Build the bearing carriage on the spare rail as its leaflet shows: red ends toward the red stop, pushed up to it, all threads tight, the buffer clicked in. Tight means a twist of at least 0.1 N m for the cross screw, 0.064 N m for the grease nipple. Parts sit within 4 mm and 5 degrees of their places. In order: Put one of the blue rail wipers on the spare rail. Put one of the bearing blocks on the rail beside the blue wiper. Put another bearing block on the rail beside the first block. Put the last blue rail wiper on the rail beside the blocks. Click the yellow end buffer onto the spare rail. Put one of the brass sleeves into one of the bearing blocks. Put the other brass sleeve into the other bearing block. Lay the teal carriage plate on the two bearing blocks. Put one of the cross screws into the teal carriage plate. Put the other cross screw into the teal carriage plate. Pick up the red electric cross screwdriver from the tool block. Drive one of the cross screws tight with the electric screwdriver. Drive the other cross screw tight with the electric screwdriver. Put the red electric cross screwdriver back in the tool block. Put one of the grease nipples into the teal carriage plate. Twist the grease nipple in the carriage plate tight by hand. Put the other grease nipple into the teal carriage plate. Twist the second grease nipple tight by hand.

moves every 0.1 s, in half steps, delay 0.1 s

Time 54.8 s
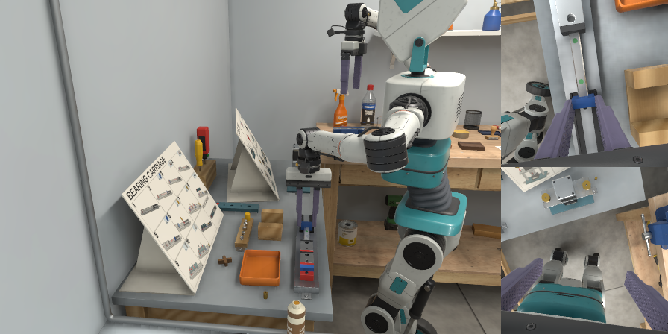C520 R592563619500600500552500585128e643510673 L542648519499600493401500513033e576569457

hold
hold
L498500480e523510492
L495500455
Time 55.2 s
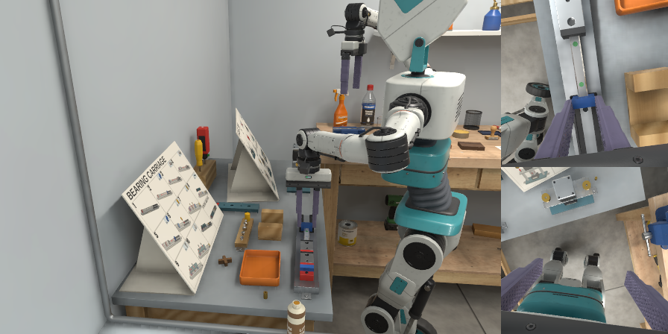C520 R592563619500600500552500585128e643510673 L542648517499600492401500513033e578570456

L493500432
L490500418
L491500431
L494500450
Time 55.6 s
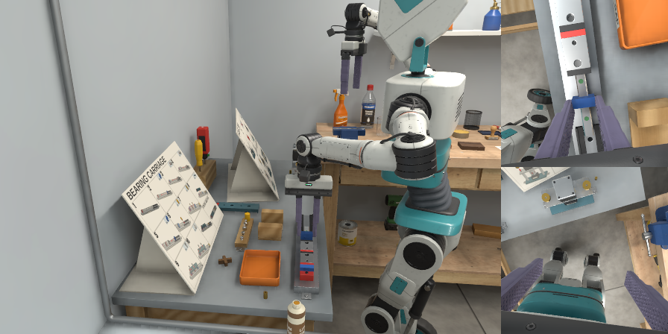C520 R592563619500600500552500585128e643510673 L540648501499600493401500512033e591571451

L496500467
L498500477
L499500487
hold
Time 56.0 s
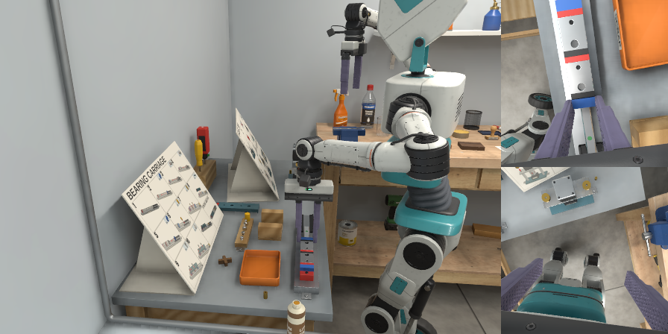C520 R592563619500600500552500585128e643510673 L539648496499600493401500513033e595571450

hold
L499500499500500500519
hold
hold
hold
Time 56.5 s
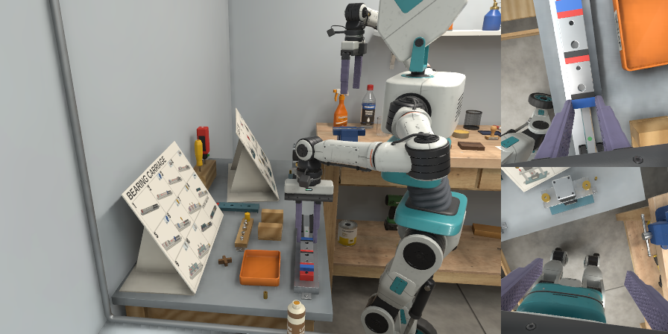C520 R592563619500600500552500585128e643510673 L539648496499600493401500512034e595571450

hold
hold
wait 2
L500478500
L496458504500500500482e500508500
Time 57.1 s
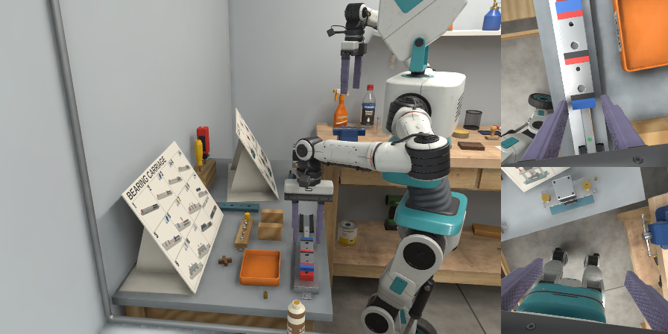C520 R592563619500600500552500585128e643510673 L539648496499600493401500512052e595571450

L475458526e463508508
L448468553501500499500
L431480567
L425490572503500500500
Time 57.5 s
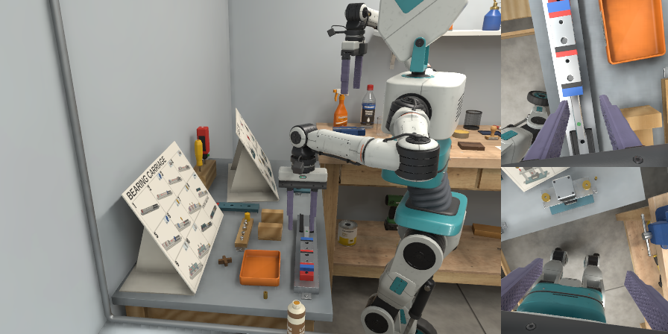C520 R592563619500600500552500585128e643510673 L532639504500600494401500512034e581570455

L427496574506500500500
L425498572
L424498574504500501500
L424498574504500501500
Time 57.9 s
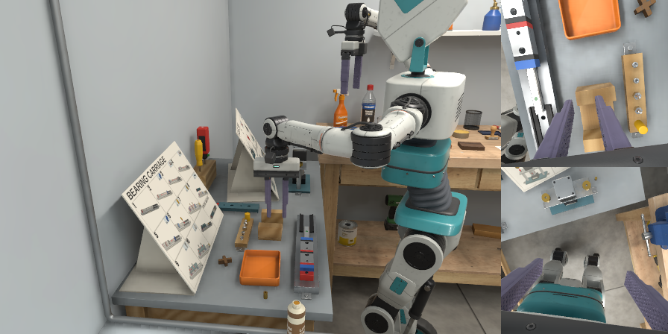C520 R592563619500600500552500585128e643510673 L515638520500600496401501512034e561567467

L427498574504500501500e432484568
L430502568504500501500
L447508551
L470516529
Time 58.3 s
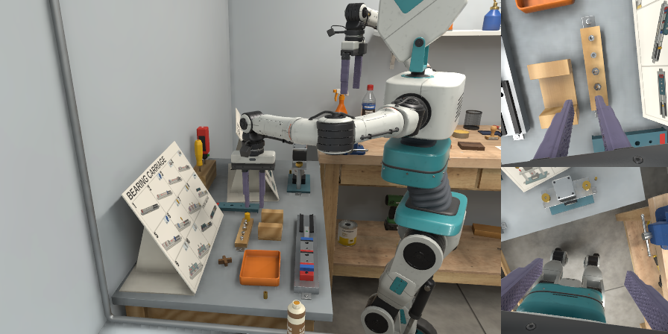C520 R592563619500600500552500585128e643510673 L499638535501600499401501512034e547564481

L486512511
hold
hold
L500500500
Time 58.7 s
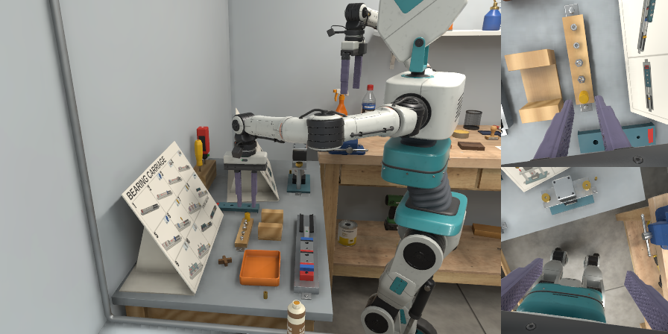C520 R592563619500600500552500585128e643510673 L497640538500600499401500512034e546565483

L500502500
L500512500
L501524499
L501532499503500500500
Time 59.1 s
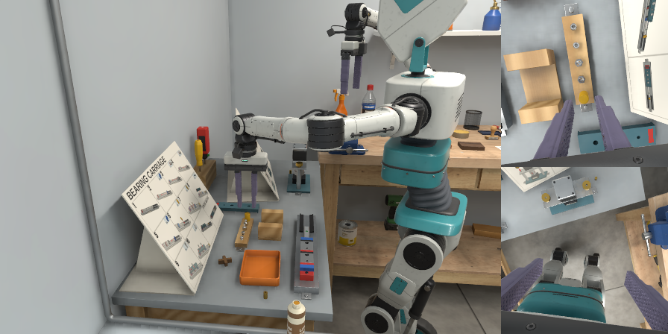C520 R592563619500600500552500585128e643510673 L497642538500600499401500512034e546565483

L501536499
L500532500
L500526500
L500514500
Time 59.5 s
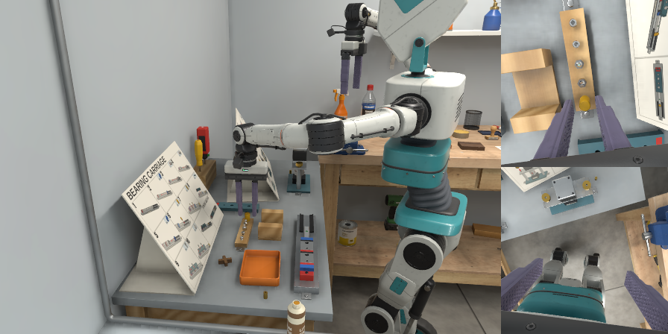C520 R592563619500600500552500585128e643510673 L497649538500600500401500512034e546567483

hold
hold
L500498500500500500466
hold
L500500500
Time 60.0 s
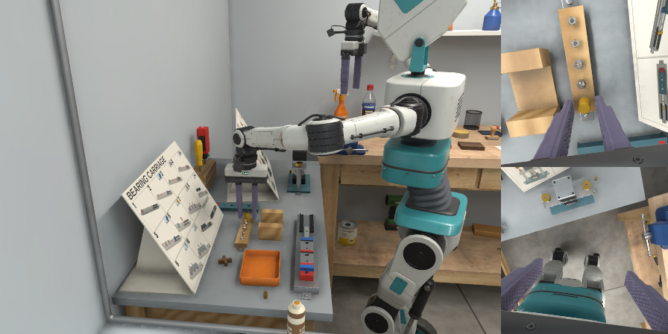C520 R592563619500600500552500585128e643510673 L497650538500600500401500512023e546567483

hold
hold
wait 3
L500482500
L504460499
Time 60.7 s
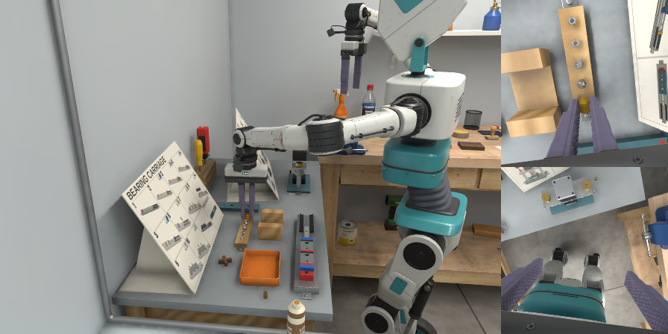C520 R592563619500600500552500585128e643510673 L497649538500600500401500512016e546567483

L521442493
L544436485
L564446477
L580462470499500499500
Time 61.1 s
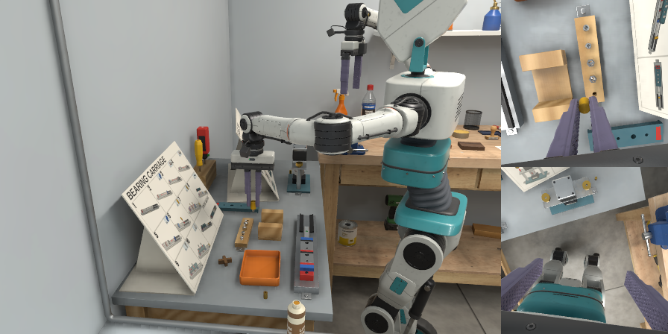C520 R592563619500600500552500585128e643510673 L506636535499600501401499512016e552565475

L588480468
L593494466
L594504468
L592512469
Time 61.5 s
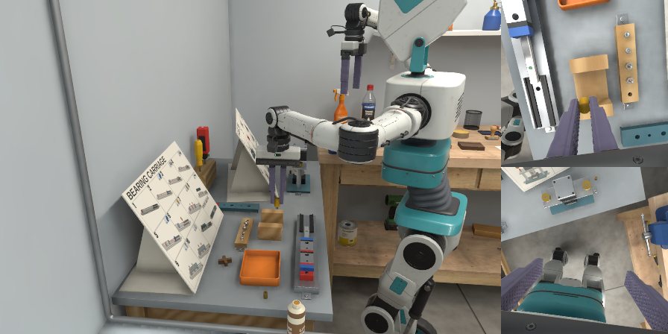C520 R592563619500600500552500585128e643510673 L525634528499600500401499512016e565567463

L587528469
L577542473e561514469
L553544483e543514481
L527538491e520506492
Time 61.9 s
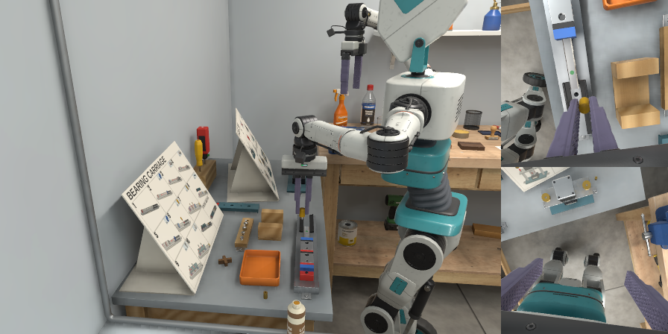C520 R592563619500600500552500585128e643510673 L541641522499600500401499512016e578570456

L510522496
hold
L501500501
hold
L500502500
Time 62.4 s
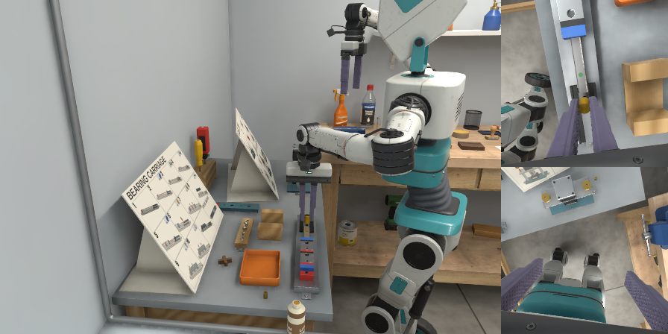C520 R592563619500600500552500585128e643510673 L543644521500600500401500512016e578570456

L500508500
L500514500
L500514500
L500510500
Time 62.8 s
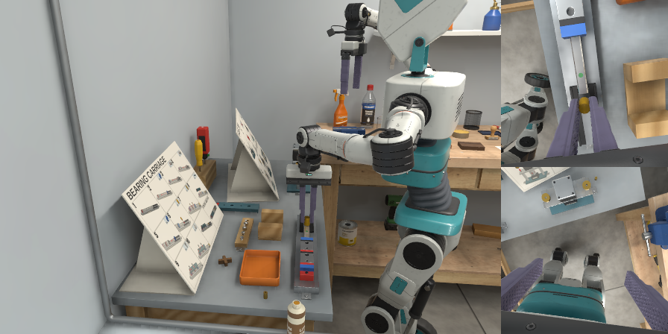C520 R592563619500600500552500585128e643510673 L543647521500600500401500512016e578570456

L500506500
hold
hold
hold
L500508500
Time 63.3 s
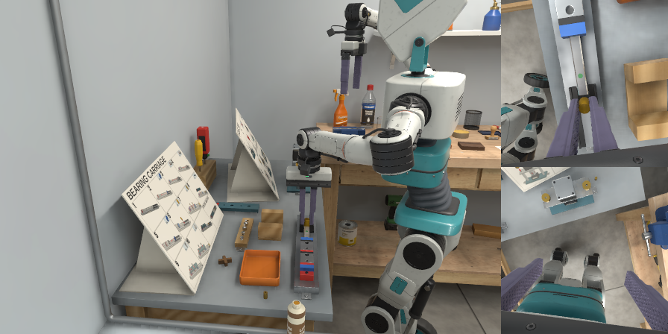C520 R592563619500600500552500585128e643510673 L543647522500600500401500512016e578570456

L500516500
L500520500
L500522500
hold
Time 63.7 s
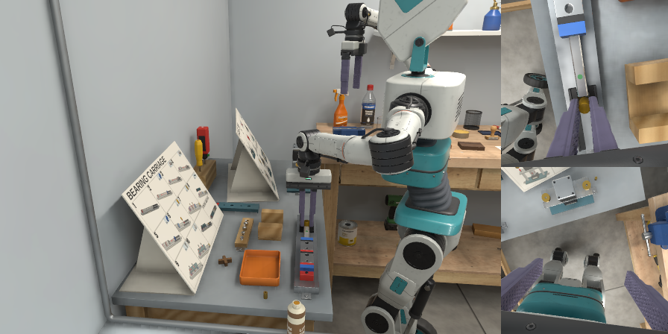C520 R593563619500600500552500585128e643510673 L543649521500600500401500512016e577569456

L500522500
hold
hold
L500514500
L500508500
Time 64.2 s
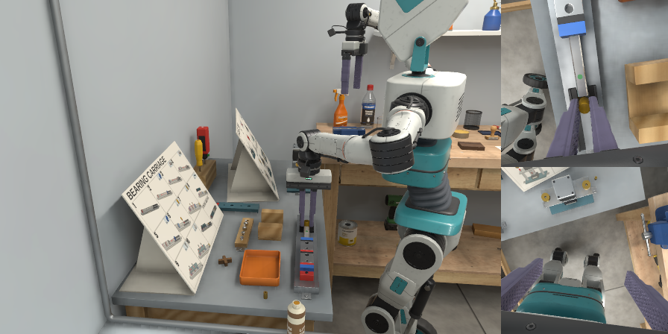C520 R593563619500600500552500585128e643510673 L543649521499600500401499512016e577569456

L500500500
L500494500
L500492500
hold
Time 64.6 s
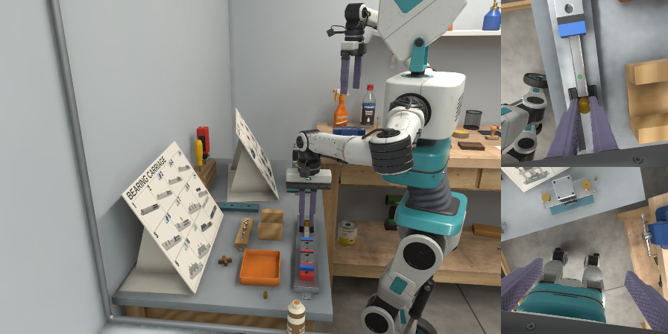C520 R592563619500600500552500585128e643510673 L543649521500600500401500512016e578570456

hold
L500492500500500500514
hold
hold
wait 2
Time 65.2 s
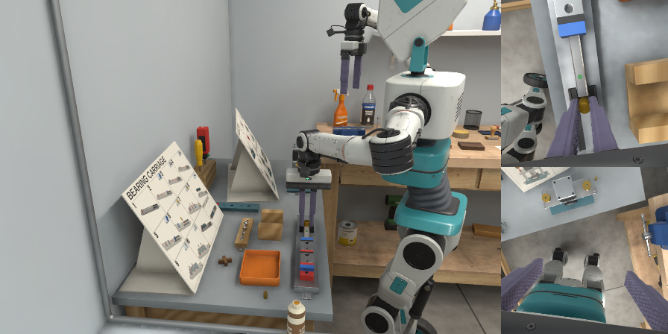C520 R592563619500600500552500585128e643510673 L542648521499600500401499512030e578569456

hold
hold
hold
hold
L501480501
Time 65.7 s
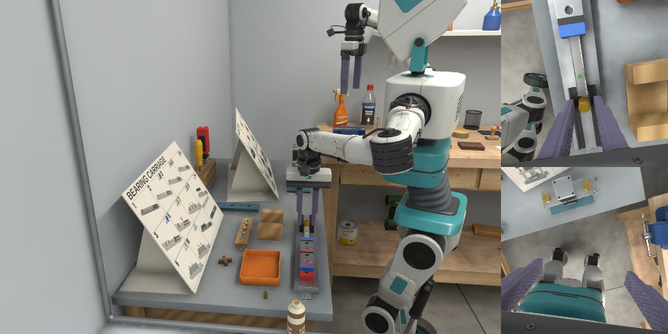C520 R592563619500600500552500585128e643510673 L543648521500600500401500512030e578569456

L497460494500500500496
L485460464499494499500
L471470433499486499500
L462482414500482500500e553514483
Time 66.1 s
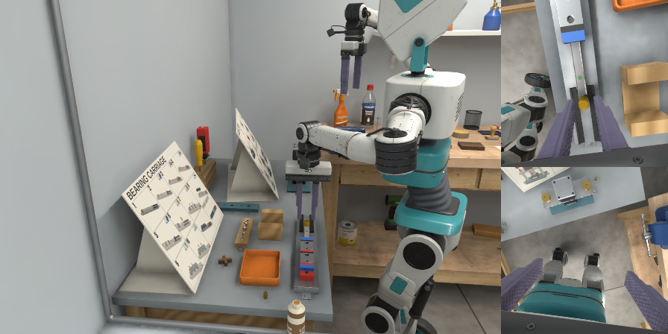C520 R592563619500600500552500585128e643510673 L540641516500600500400500509027e584570453

L458492407500482500500e547516485
L458496404499482501500
L458498404497480500500
L458498404497480500500
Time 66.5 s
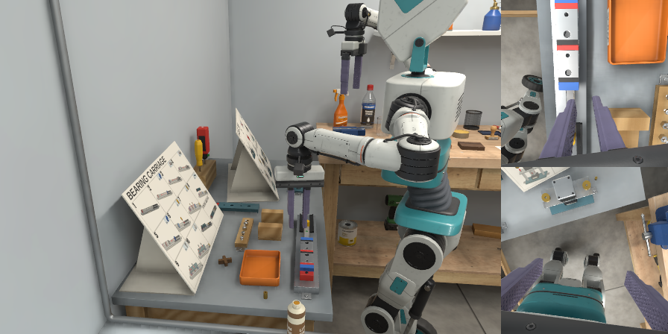C520 R592563619500600500552500585128e643510673 L531639496500600500400500494026e592572451

L458500404497480500500e507504499
L456502403499480501500e499508501
L455504404499482501500
L456506406499482501500
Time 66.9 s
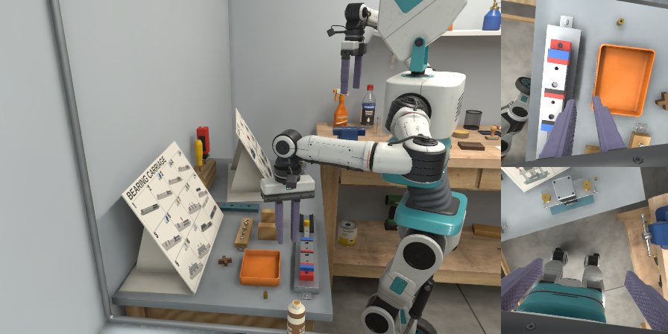C520 R592563619500600500552500585128e643510673 L521639474501600501402501479026e592572451

L456510406499482501500
L458516407499482501500e469500508
L461524413496482501500
L470530437496486501500
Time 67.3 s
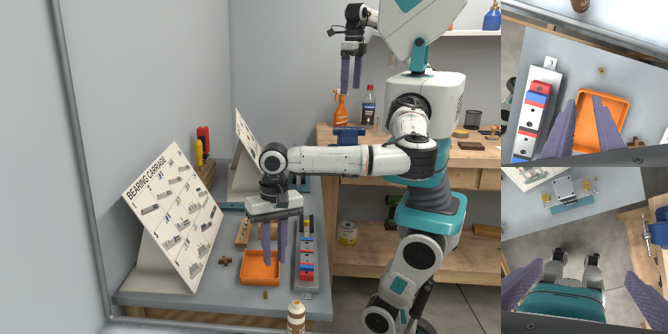C520 R592563619500600500552500585128e643510673 L512642454501600501406501466026e586571453

L482530464
L492520486499498501500
hold
hold
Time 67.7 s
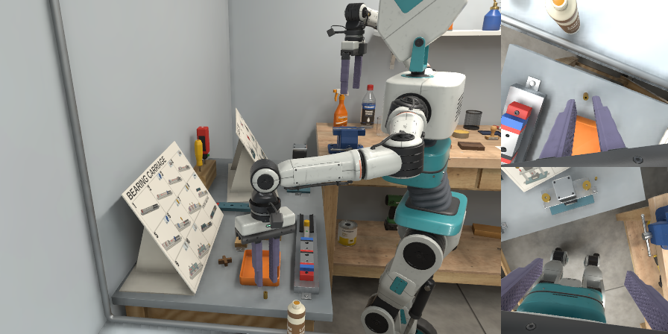C520 R592563619500600500552500585128e643510673 L509647447501600500408501461026e583571454

L500500500499500501500
hold
hold
L497516500
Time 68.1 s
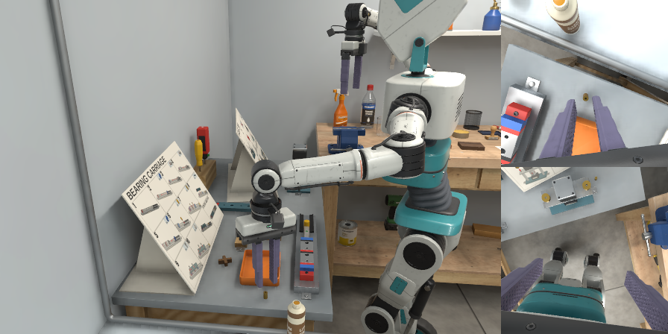C520 R592563619500600500552500585128e643510673 L509647447500600500408500461026e584571454

L497532497
L497536497
L499532499
L500518500
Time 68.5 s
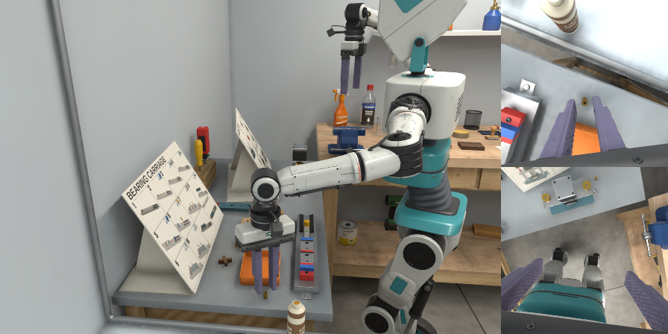C520 R592563619500600500552500585128e643510673 L509653446500600499408500461026e582571454

hold
L500500500
L500500500500500500474
hold
hold
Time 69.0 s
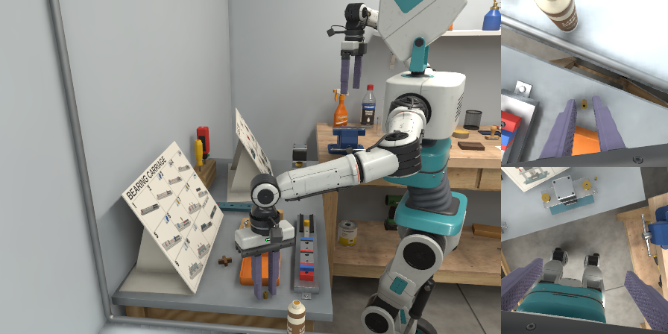C520 R592563619500600500552500585128e643510673 L509655446500600500408500461026e581571454

hold
hold
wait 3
L500480500
L503458503
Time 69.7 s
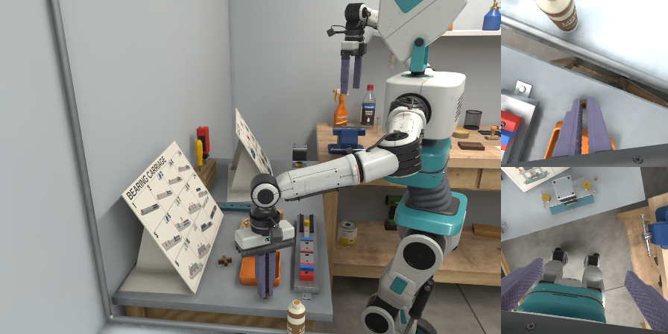C520 R592563619500600500552500585128e643510673 L509654446500600499408500461008e582570454

L517440517500508500500e527508491
L533434532500518500500
L549450548500526500500
L561470560500532497500
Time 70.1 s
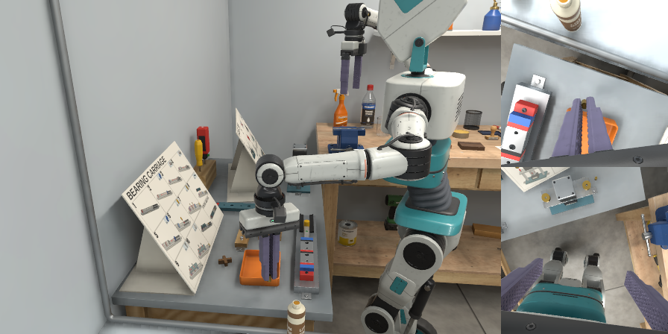C520 R592563619500600500552500585128e643510673 L513641451499600499405499470008e591572451

L565486565500536497500e554506490
L565494565503536497500e551512492
L564498566503534497500e545510495
L561500563503532497500e541504496
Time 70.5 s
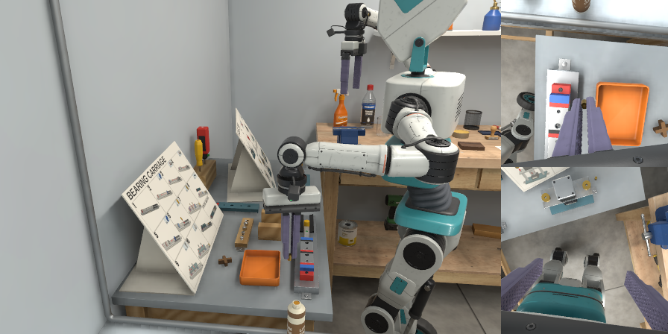C520 R592563619500600500552500585128e643510673 L528638465499600499400499496008e603574449

L546508547503526497500e531504498
L529516530501516499500
L512514516501508499500
hold
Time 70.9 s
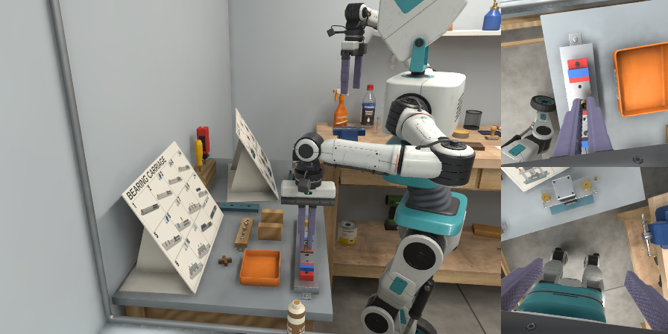C520 R592563619500600500552500585128e643510673 L536640474500600499401500512008e607574449

hold
hold
L501508501
L503516500
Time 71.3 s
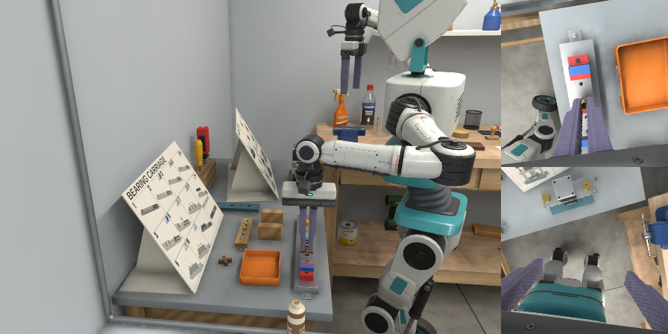C520 R592563619500600500552500585128e643510673 L536640474500600500401500512008e607574449

L501516499
L500512500
hold
hold
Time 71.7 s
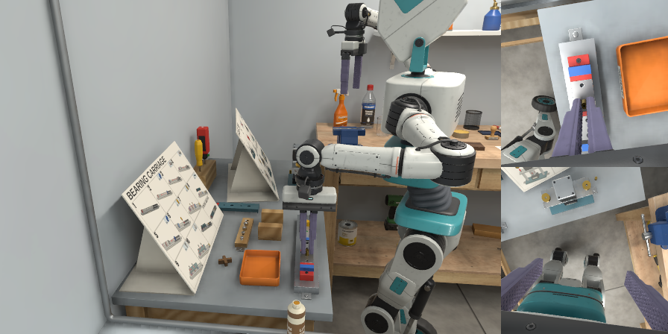C520 R592563619500600500552500585128e643510673 L537643474500600500401500512008e607574449

hold
L500504500
L500506500
hold
L500502500
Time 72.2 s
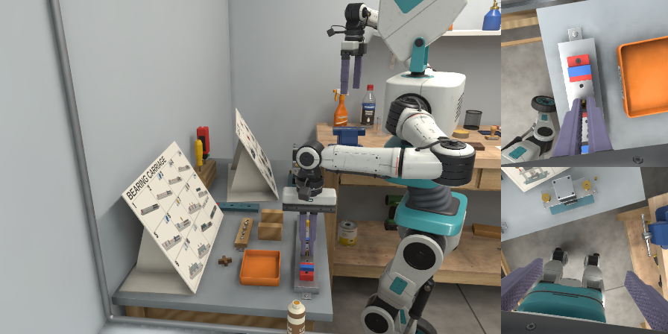C520 R592563619500600500552500585128e643510673 L537644474500600500401500512008e607574449

hold
hold
L500500500500500500514
hold
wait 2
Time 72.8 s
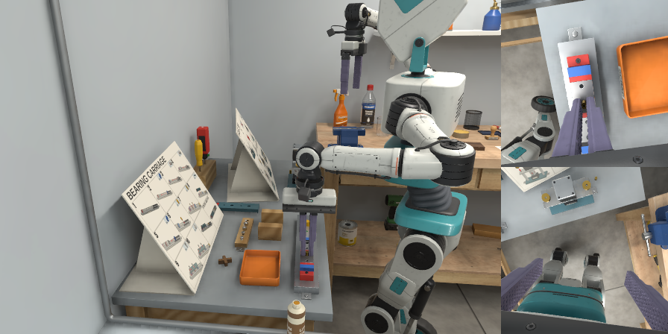C520 R592563619500600500552500585128e643510673 L537644474500600500401500512022e607574449

hold
hold
L500478500
L500454506500500500504
L501446533e489500500
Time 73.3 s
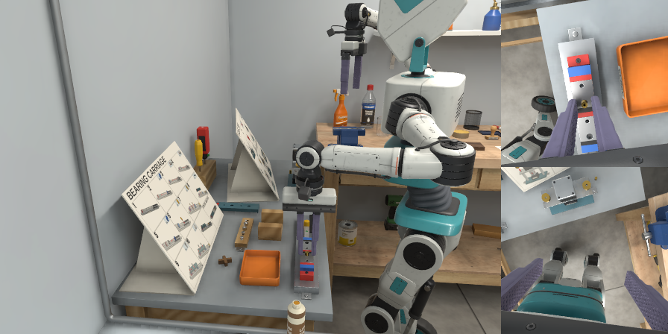C520 R592563619500600500552500585128e643510673 L537641474500600500401500512022e607573449

L503450564e472504502
L501460588
L501472602
L502478606
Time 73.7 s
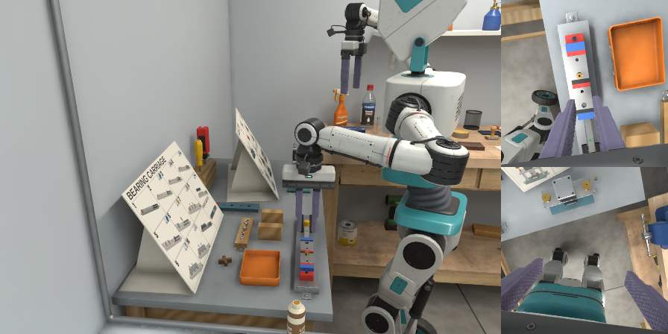C520 R592563619500600500552500585128e643510673 L537631490500600499401500512026e598572450

L502478606
L504476608e416492523
L504476608
L502478606
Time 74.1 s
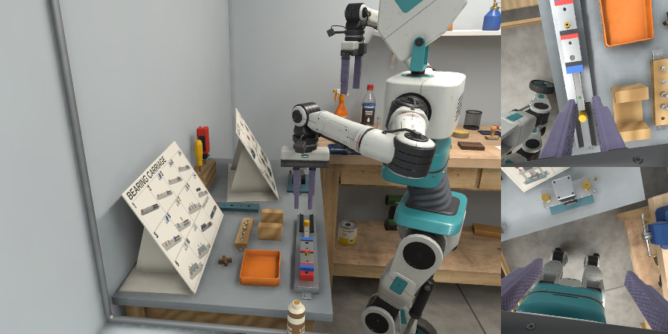C520 R592563619500600500552500585128e643510673 L538626513500600499401500512026e579569455

L502478606
L502478606
L502478606
L501476608
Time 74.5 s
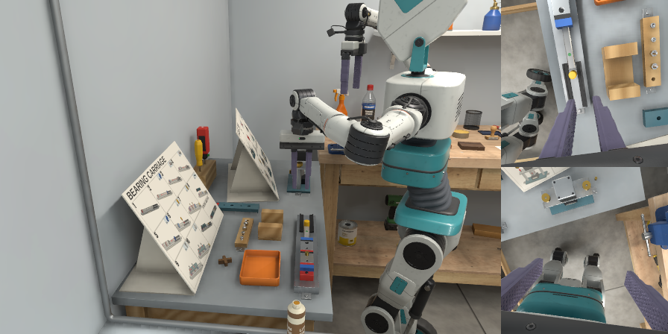C520 R592563619500600500552500585128e643510673 L539621537500600499401500512026e558564469

L501476608
L502478606e433468589
L502478606
L502476606
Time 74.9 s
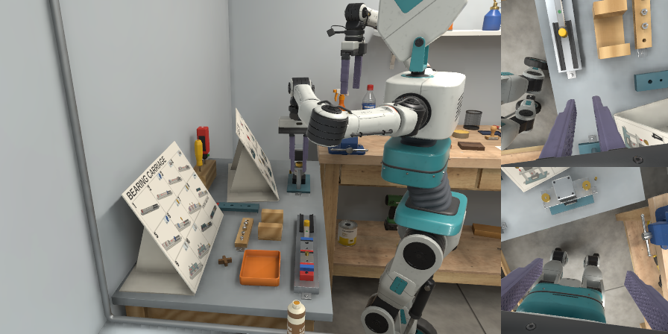C520 R592563619500600500552500585128e643510673 L539616561500600499401500512026e542558490

L502476606
L502478606
L502478606
L502476606
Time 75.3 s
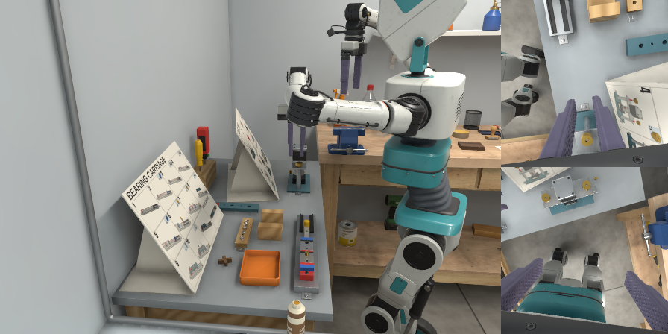C520 R592563619500600500552500585128e643510673 L540611584500600499401501512026e535553514

L501478608e497472600
L501482608e504478602
L501486608e510490602
L501494608e517496604
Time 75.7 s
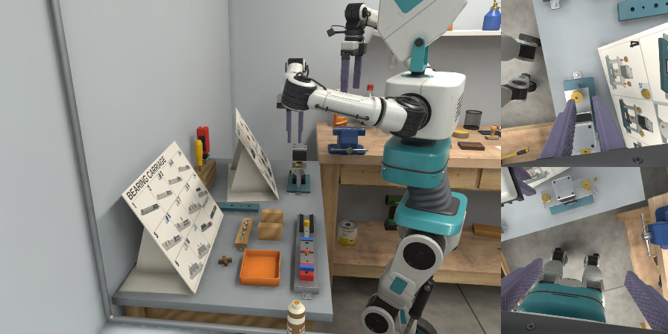C520 R592563619500600500552500585128e643510673 L541606608501600499401501512026e535549538

L500502609e525496601
L500512606
L500524600
L499552585
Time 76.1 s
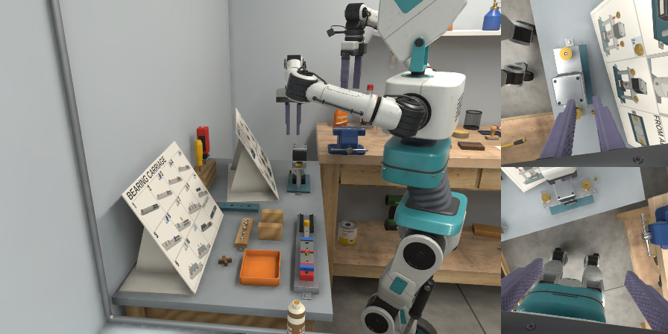C520 R592563619500600500552500585128e643510673 L542607632501600499401501512026e543550561

L499580568
L498596555
L496600545
L497602537
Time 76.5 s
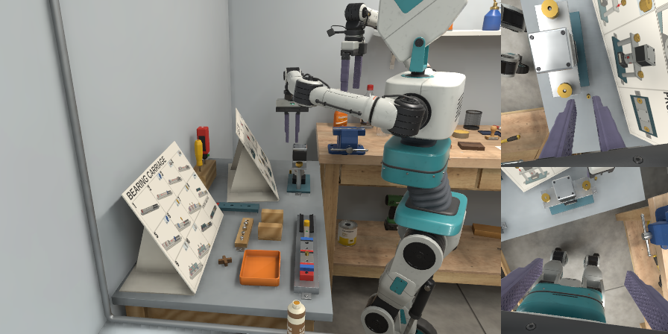C520 R592563619500600500552500585128e643510673 L542625647501600499401501512026e549560574

L495602530
L495584518
L497560508
L497532503
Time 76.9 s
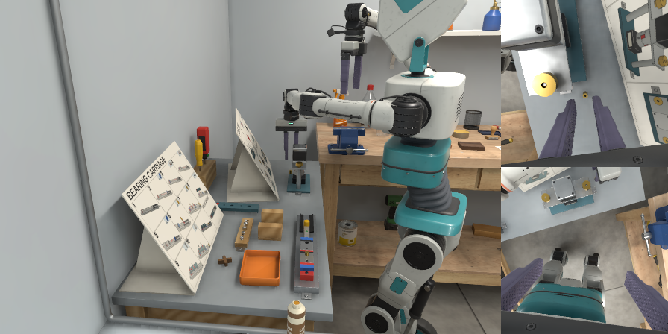C520 R592563619500600500552500585128e643510673 L542644652501600499401501512026e553570579

hold
hold
hold
hold
